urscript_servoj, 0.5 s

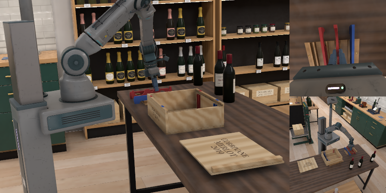R joints 15 46 44 113 -63 39 -94, 537 143 881, 16 -4 -99, -27 -96 -1, 8. Torso joints 552. Base. Camera -413 -1408 1306, 48 84 -25, 86 -50 -5
servoj([0.2579, 0.7997, 0.7634, 1.9746, -1.1025, 0.6869, -1.6433])
rq_move(237)
set_torso([0.552])
set_base([0.000, 0.000, 0.0000])

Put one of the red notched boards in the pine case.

servoj([0.2978, 0.7482, 0.8212, 1.9703, -1.0241, 0.7348, -1.7101])
rq_move(255)
set_base([0.000, 0.000, -0.0004])
